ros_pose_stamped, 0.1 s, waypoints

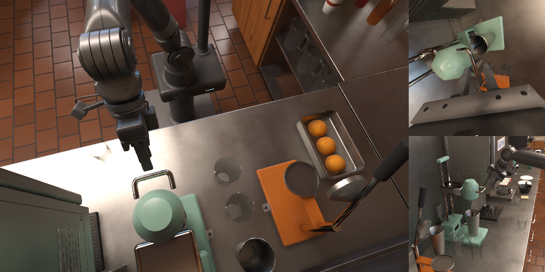R 600 -180 1313, 52 0 -85, -85 0 -52, 31. Camera 769 -119 1808, -35 14 -93, 27 96 4
pose: {position: {x: 0.5998, y: -0.1801, z: 1.3125}, orientation: {x: -0.680, y: 0.681, z: -0.190, w: 0.194}}
gripper: {position: 0.0306}

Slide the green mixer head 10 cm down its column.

pose: {position: {x: 0.5609, y: -0.1801, z: 1.3359}, orientation: {x: -0.681, y: 0.680, z: -0.189, w: 0.193}}
gripper: {position: 0.0660}
